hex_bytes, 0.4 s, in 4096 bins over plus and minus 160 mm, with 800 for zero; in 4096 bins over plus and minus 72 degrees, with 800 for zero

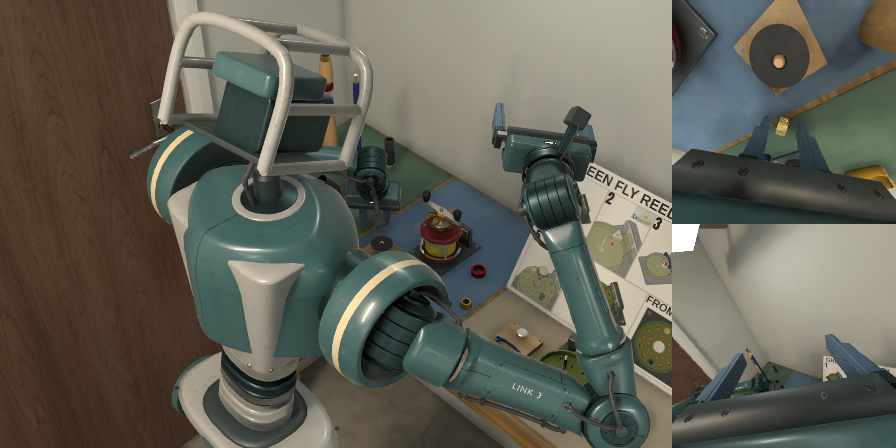R 262 781 1130, 10 7 99, 98 14 -11, 110. L 28 1313 1546, 4 94 33, -99 -1 14, 36. Base. Camera 1336, -3 65 76, 100 4 0

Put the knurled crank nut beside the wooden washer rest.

80080080080080080000078081E6A0863858521AB7800800800
